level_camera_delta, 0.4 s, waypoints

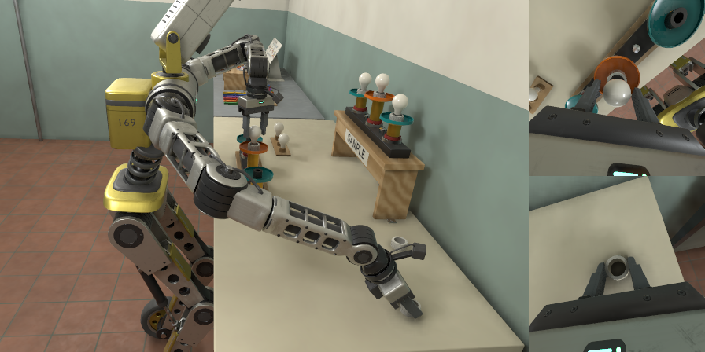R 355 597 660, 66 74 8, 12 0 -99, 38. L -2 439 1247, 0 100 0, -79 0 -61, 56. Base. Camera 618, 3 43 90, 100 -7 0

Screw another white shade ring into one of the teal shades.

R500500500500500500487 L500500500500393500500 B500500500
